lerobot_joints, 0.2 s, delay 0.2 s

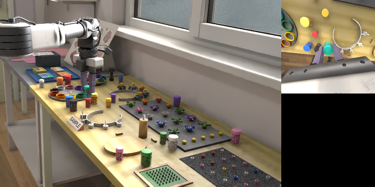R joints 85 93 -90 105 93 -90 20, 654 -268 98, 0 -1 -100, 0 -100 1, 29. Torso joints 572. Base. Camera -212 -1168 488, 76 57 -31, 62 -79 5
{"j1.pos": 85.3, "j2.pos": 93.4, "j3.pos": -89.9, "j4.pos": 105.3, "j5.pos": 92.7, "j6.pos": -89.7, "j7.pos": 20.0, "grip.pos": 27, "t1.pos": 571.9, "forward.pos": 0.0, "left.pos": 0.0, "turn_left.pos": 0.0}

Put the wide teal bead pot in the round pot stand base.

{"j1.pos": 71.7, "j2.pos": 93.5, "j3.pos": -89.8, "j4.pos": 100.1, "j5.pos": 92.8, "j6.pos": -89.9, "j7.pos": 28.4, "grip.pos": 22, "t1.pos": 572.4, "forward.pos": 0.0, "left.pos": 0.0, "turn_left.pos": 0.0}
